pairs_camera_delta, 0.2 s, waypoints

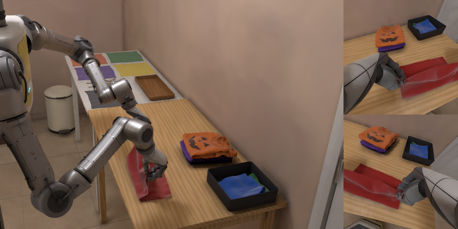R -87 218 1482, -38 71 59, 92 22 33, 0, tips 18 48 132, 24 61 135, 6 57 134, -11 55 131. L -142 113 1692, -17 98 -5, -89 -17 -43, 0, tips 18 -48 132, 24 -61 135, 6 -60 134, -11 -55 131. Base. Camera 1747, 4 -90 -44

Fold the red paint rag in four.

R: position x=+10 y=+6 z=+5 rotation rx=-1.1 ry=-0.6 rz=+1.0 thumb thumb_x=+1 thumb_y=+14 thumb_z=-6 index index_x=-2 index_y=-10 index_z=-4 middle middle_x=+1 middle_y=-3 middle_z=-1 ring ring_x=+0 ring_y=+1 ring_z=+0 | L: position x=+10 y=+5 z=+6 rotation rx=+0.9 ry=-1.2 rz=+1.4 thumb thumb_x=+1 thumb_y=-13 thumb_z=-6 index index_x=-2 index_y=+11 index_z=-4 middle middle_x=+0 middle_y=+3 middle_z=-1 | base forward=+0 left=+0 turn_left=+0.0
